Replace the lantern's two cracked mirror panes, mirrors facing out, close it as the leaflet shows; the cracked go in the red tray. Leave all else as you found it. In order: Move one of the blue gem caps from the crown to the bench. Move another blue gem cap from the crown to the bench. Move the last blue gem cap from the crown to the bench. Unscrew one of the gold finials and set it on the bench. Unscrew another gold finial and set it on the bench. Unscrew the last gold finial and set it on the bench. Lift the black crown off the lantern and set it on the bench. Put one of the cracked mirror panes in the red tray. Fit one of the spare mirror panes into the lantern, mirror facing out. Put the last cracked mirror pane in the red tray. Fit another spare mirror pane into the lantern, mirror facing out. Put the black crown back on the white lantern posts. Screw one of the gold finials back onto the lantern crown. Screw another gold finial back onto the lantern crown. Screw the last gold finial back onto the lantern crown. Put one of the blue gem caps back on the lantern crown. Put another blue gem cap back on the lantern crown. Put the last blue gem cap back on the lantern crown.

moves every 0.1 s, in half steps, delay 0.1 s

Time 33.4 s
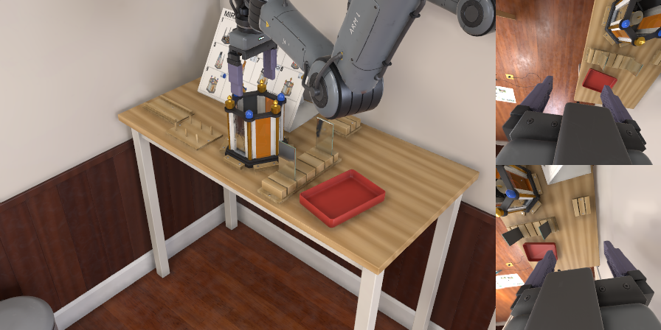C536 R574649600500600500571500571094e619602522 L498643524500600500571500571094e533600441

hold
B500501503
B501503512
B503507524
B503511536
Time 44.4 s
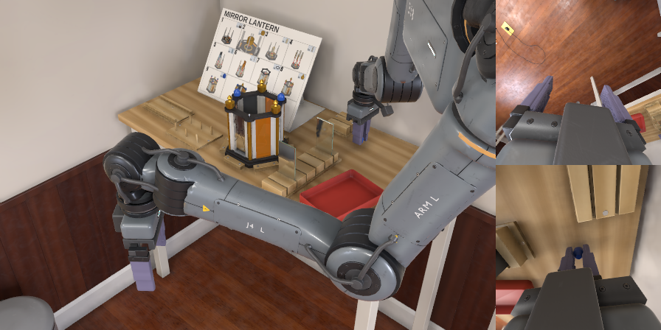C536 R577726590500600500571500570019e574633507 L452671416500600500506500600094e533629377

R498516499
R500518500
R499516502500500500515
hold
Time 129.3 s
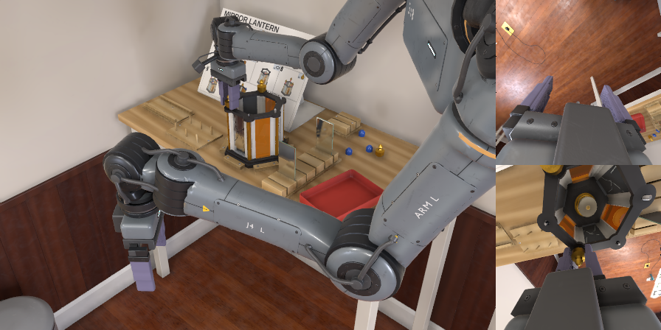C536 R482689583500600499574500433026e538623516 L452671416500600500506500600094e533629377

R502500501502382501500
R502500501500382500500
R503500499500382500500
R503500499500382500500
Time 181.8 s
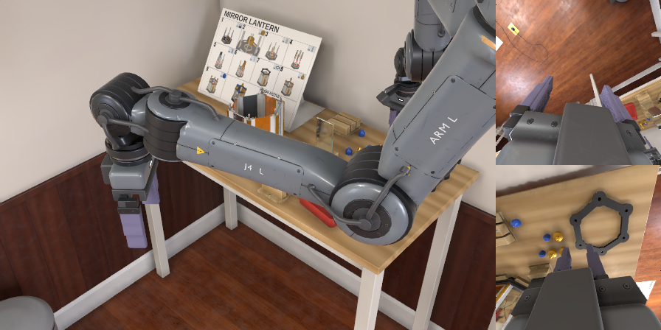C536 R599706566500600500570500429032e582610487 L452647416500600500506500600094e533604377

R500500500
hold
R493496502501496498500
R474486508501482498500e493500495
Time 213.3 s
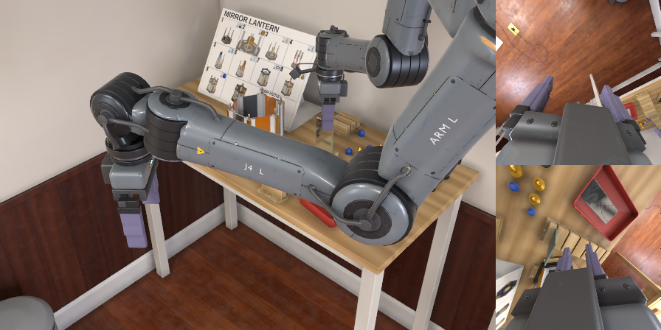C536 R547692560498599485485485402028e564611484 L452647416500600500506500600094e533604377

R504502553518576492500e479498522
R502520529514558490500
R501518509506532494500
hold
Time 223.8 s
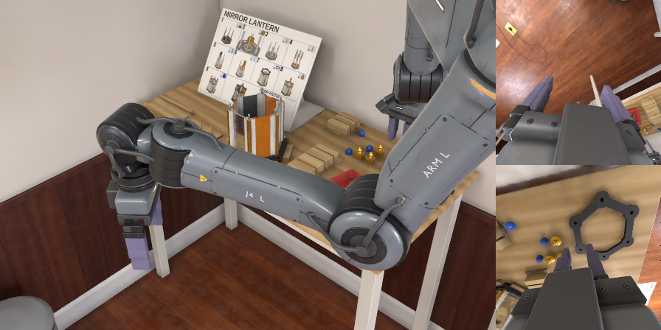C536 R599713566500600500571500429032e578622486 L452660416500600500506500600094e533616377

R500538500e501540498 L500538500e500540500
R500540500e500540500 L500540500e500540500
R501534498e499540497 L500534500e500540500
R500522500e496534494 L500520500e499534502
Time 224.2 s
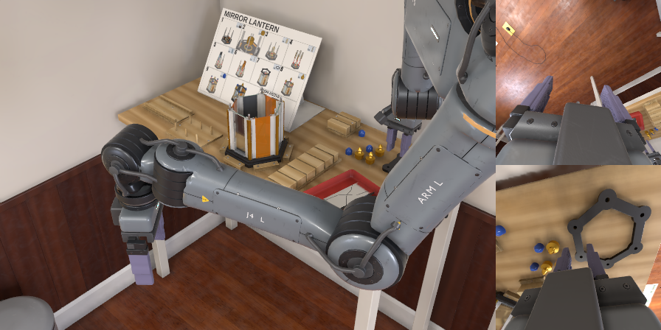C536 R599721566500600500571500429032e578631485 L452669416500600500506500600094e533625377

Re497516497
hold
R500500500
hold
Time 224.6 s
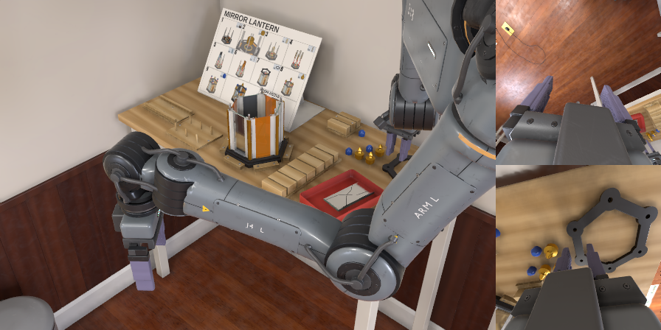C536 R599724566500600500571500429032e577635485 L452671416500600500506500600094e533629377

hold
R500512500
R500524500
R500528500
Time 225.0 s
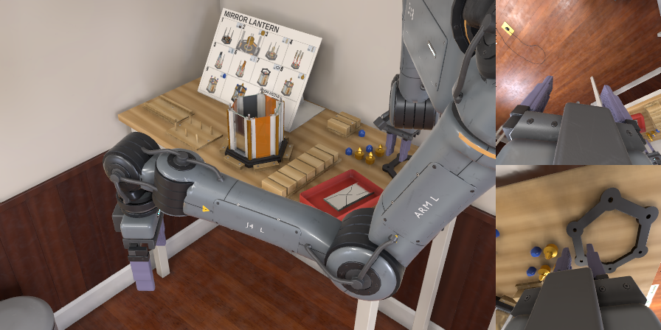C536 R599725566500600500571500429032e578635485 L452671416500600500506500600094e533629377

R500524500
R500514500
hold
hold
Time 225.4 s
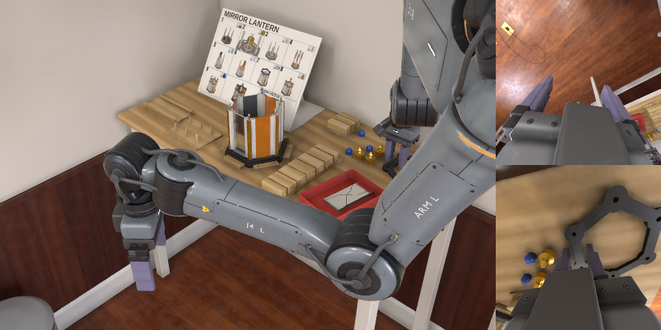C536 R599730566500600500571500429032e579635487 L452671416500600500506500600094e533629377

R500500500500500500468
hold
hold
hold
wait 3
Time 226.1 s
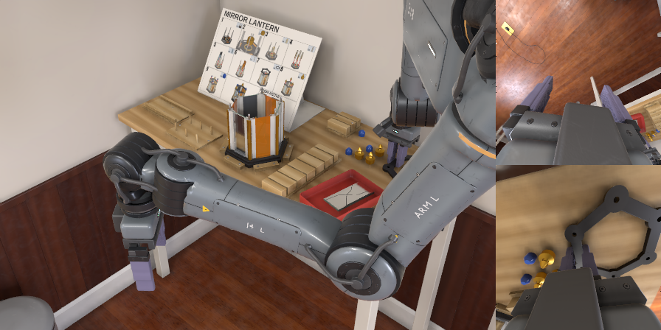C536 R599730566500600500571500429017e579635487 L452671416500600500506500600094e533629377

hold
R500496500
R497476501500498500500
R496450501500496500500
R486424503500492500500
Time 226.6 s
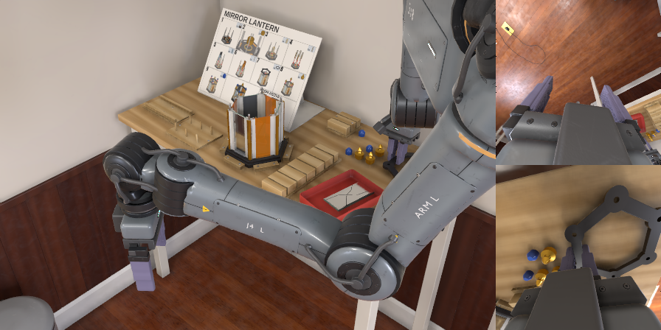C536 R599726566500600500571500430017e578635486 L452671416500600500506500600094e533629377

R472408507500490500500
R451408512500488500500 L500500500
R433418516497488501500
R416436521497488501500
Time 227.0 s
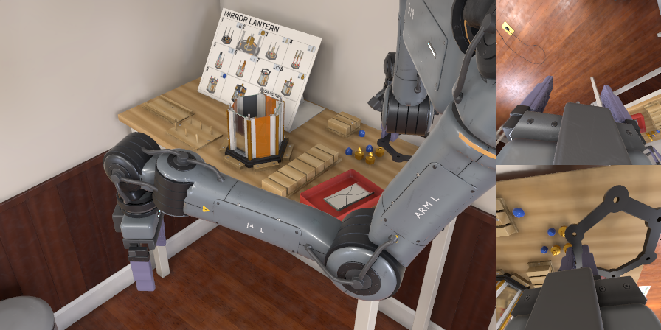C536 R591707568500600501576500436017e573635481 L452671416500600500506500600094e533629377

R406450524500488500500
R400464524500488500500
R398470525500488500500
R397470527500490500500
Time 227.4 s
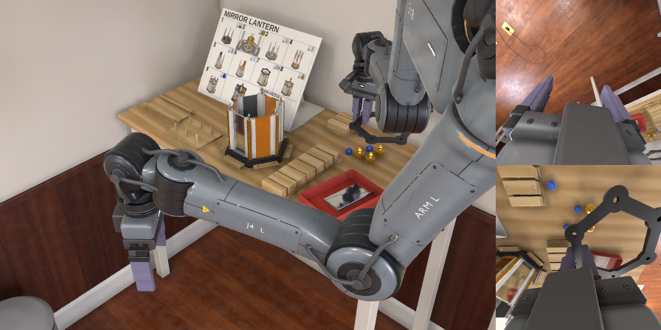C536 R569696573500600500582500443017e570636482 L452671416500600500506500600094e533629377

R398470525499490502500
R398470525499490502500
R398470525500490500500
R398470525500488500500
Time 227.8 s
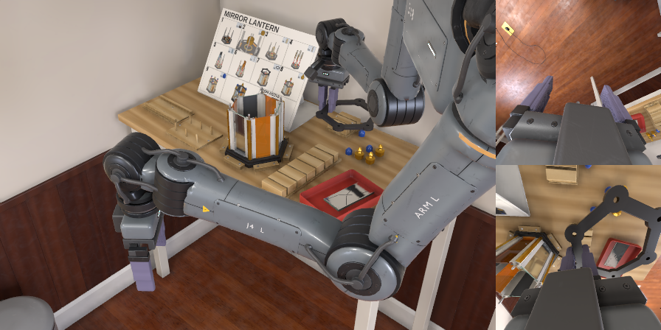C536 R547690578500600500586500449017e569636489 L452671416500600500506500600094e533629377

R398470525500488500500
R396470524500490500500
R398472525499490502500
R398470525499490502500
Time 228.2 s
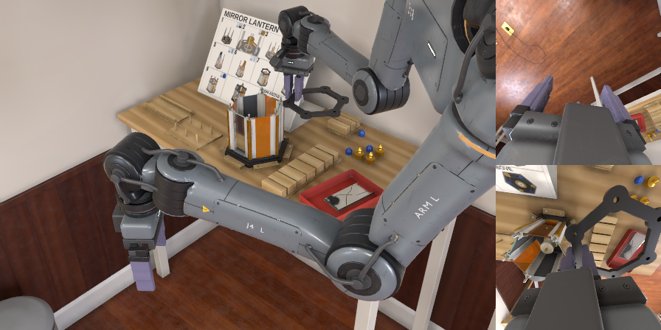C536 R524683583501600500590500457017e563634500 L452671416500600500506500600094e533629377

R398470525500490500500
R398470525500490500500
R399474525500488500500
R402494524502488501500
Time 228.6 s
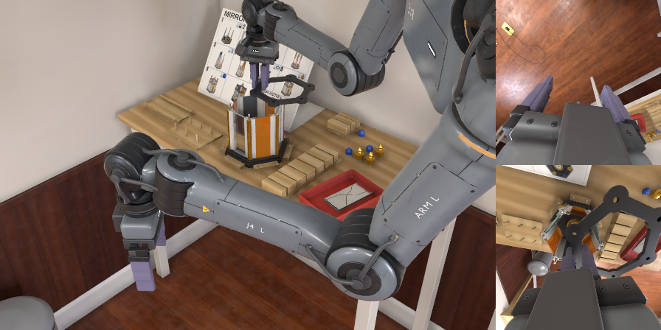C536 R501677589501600500593499464017e553629513 L452671416500600500506500600094e533629377

R412516521501488503500
R443538511499488502500
R475548506500492500500
R496536501500496500500
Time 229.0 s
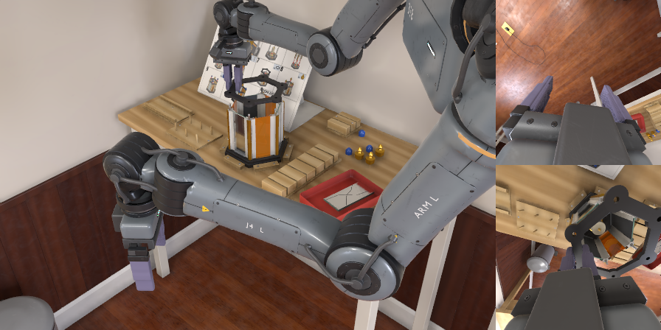C536 R485682593501600500596499472017e542622522 L452671416500600500506500600094e533629377

R501516498
hold
hold
hold
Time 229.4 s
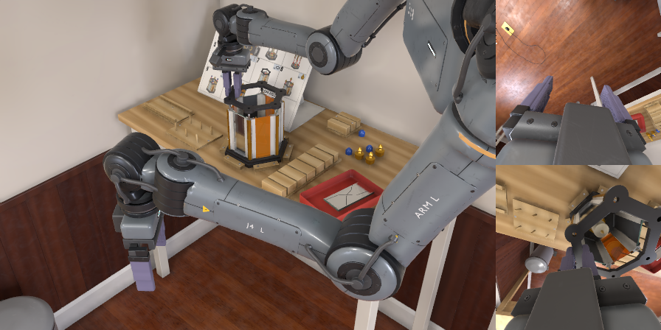C536 R485685592500600500596500473017e542621523 L452671416500600500506500600094e533629377

R500504500
R500510500
R502512501
R502510501
R500506500
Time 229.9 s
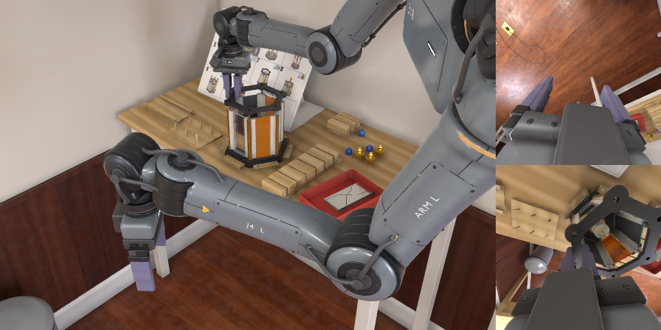C536 R485687592500600500596500473017e542621523 L452671416500600500506500600094e533629377

hold
hold
hold
R500508500
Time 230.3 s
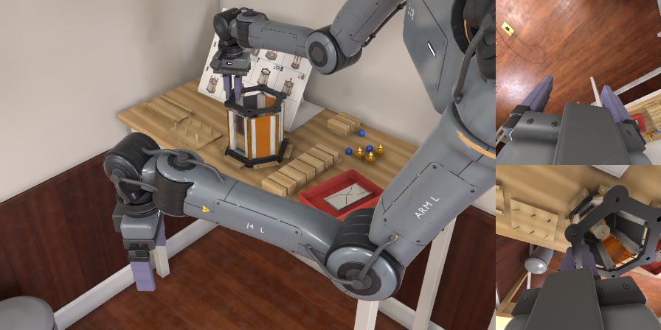C536 R485688593500600500596500473017e542621523 L452671416500600500506500600094e533629377

R500516500e505498508
R500518500
R501516503
R500510500
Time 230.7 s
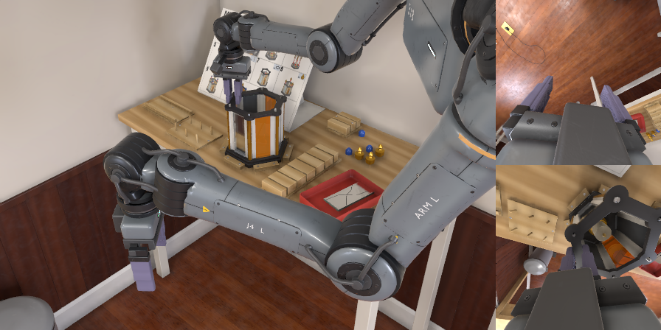C536 R485691593501600500596499474017e542621525 L452671416500600500506500600094e533629377

hold
hold
R501502498500500500515
hold
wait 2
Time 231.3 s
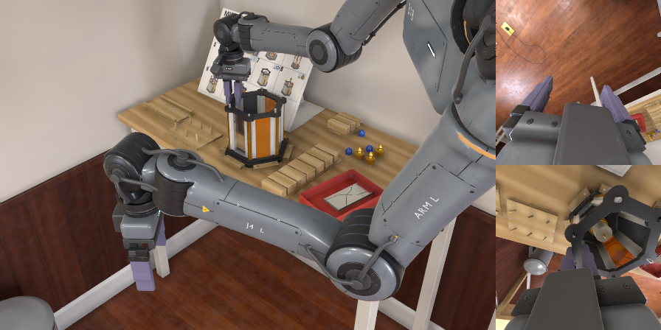C536 R485692593500600500596500473021e542621525 L452671416500600500506500600094e533629377

R499496502502500501508
R499476502500498500500
R503454499500492500500
R519432494500482500500
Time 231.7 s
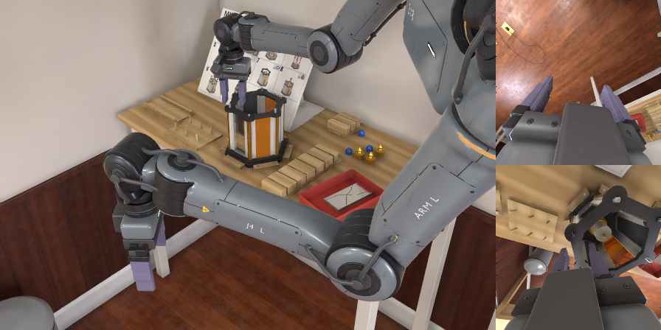C536 R485690593500600500597500474040e542621524 L452671416500600500506500600094e533629377

R541426487500472500500
R571452481498470499500
R592488476498470499500
R601516473498472499500
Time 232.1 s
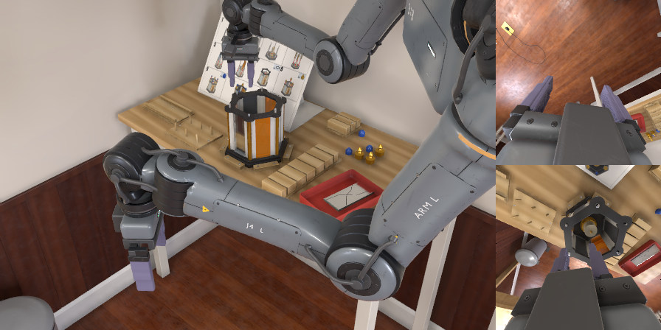C536 R493676590500600501600500492040e547626517 L452671416500600500506500600094e533629377

R601528475499476497500
R599532474501478498500
R597530473500478500500
R597532473498478499500
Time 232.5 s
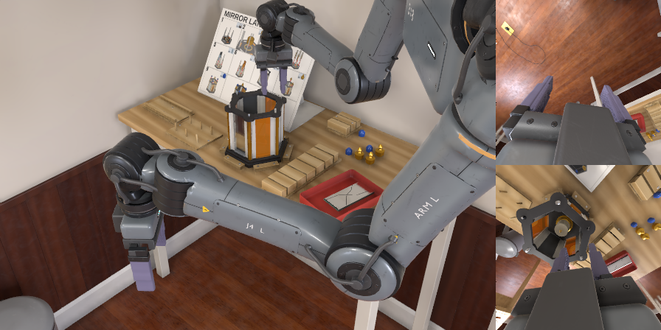C536 R515681585500600501599500511040e556632505 L452671416500600500506500600094e533629377

R596530475500478500500
R598530476500478500500
R599532474499478497500
R596530475501476498500
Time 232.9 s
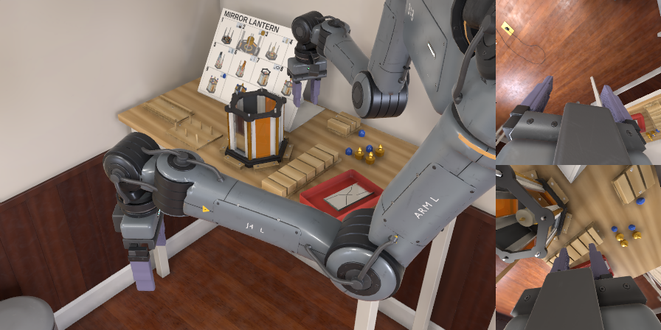C536 R537688579499600500596501528040e563635494 L452671416500600500506500600094e533629377

R596528475500476500500
R597530473500478500500
R594532474500478500500e523500483
R592540476501476498500e535500491
